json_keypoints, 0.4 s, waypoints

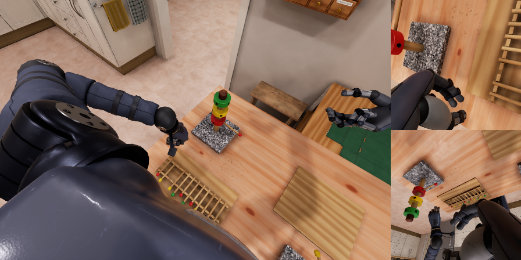R 563 -80 417, -29 96 0, -30 -9 -95, 42, tips 15 18 125, 24 76 126, 7 75 125, -9 40 66, -21 39 59. L 301 322 110, -26 43 -87, -74 49 46, 12, tips 16 -34 125, 24 -61 126, 6 -60 126, -10 -40 66, -22 -40 59. Base. Head 38 59. Camera 104 42 762, 41 32 -86, 61 -79 0
{"right": {"points": [598.5, -194.5, 417.0, 572.6, -76.9, 446.1, 554.3, -82.6, 387.2], "thumb": [14.6, 18.4, 124.6], "index": [24.1, 75.6, 125.7], "middle": [6.7, 75.3, 125.4], "ring": [-9.5, 39.7, 66.3], "little": [-21.3, 39.3, 59.3]}, "left": {"points": [331.6, 270.3, 214.4, 289.0, 329.6, 117.9, 312.5, 313.9, 103.1], "thumb": [15.6, -33.5, 124.8], "index": [23.7, -60.7, 125.5], "middle": [5.8, -60.1, 125.9], "ring": [-9.7, -40.0, 65.8], "little": [-21.5, -39.6, 59.4]}, "base": [0.0, 0.0, 0.000], "head": [0.660, 1.030]}

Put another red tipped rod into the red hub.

{"right": {"points": [598.7, -194.5, 417.0, 572.8, -76.9, 446.1, 554.5, -82.7, 387.1], "thumb": [14.8, 17.8, 124.1], "index": [24.0, 76.1, 125.6], "ring": [-9.5, 39.7, 66.4], "little": [-21.2, 39.4, 59.3]}, "left": {"points": [294.2, 281.9, 208.4, 248.7, 332.6, 108.4, 263.2, 307.9, 94.3], "thumb": [15.5, -33.7, 124.8], "index": [23.8, -60.8, 125.6], "middle": [5.8, -60.4, 125.9], "ring": [-9.7, -39.9, 65.8], "little": [-21.3, -39.2, 58.6]}}
